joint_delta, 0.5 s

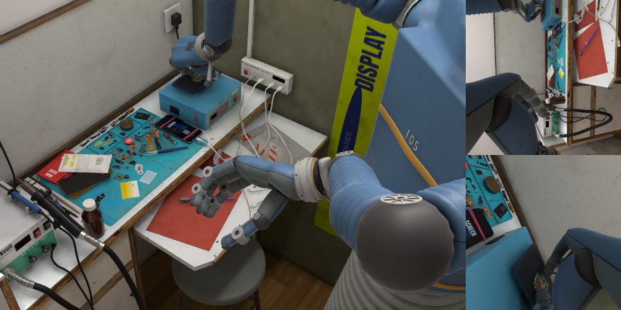R joints 112 7 -35 109 32 24 -20, 482 -778 185, -35 -45 -82, 79 -61 0, 18, tips 29 44 176, 31 105 179, 11 71 108, -19 67 95. L joints 107 23 53 137 11 70 -129, 567 15 335, 76 20 -61, -25 97 0, 72, tips 27 -26 198, 37 -124 200, 7 -123 200, -22 -125 194. Torso joints 461. Camera 729 769 1240, -18 -72 -67, -98 21 3

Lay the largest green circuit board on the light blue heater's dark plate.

R512497495507497495498510t500493501i499508500m500500505r500498505 Lt500500500i500499500r500500500
